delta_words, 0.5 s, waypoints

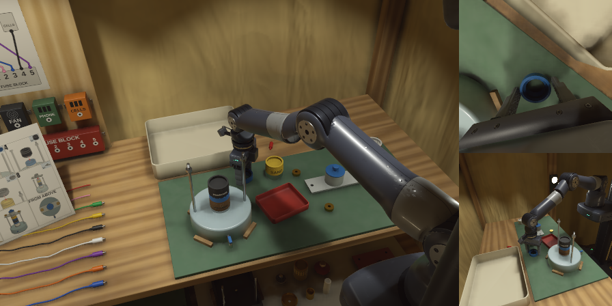R 2 929 1006, 0 100 0, 40 0 91, 66. Base. Camera 1761, -3 64 77, 100 5 0

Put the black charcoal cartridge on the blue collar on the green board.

R left 6 up 22 near 3 open 9
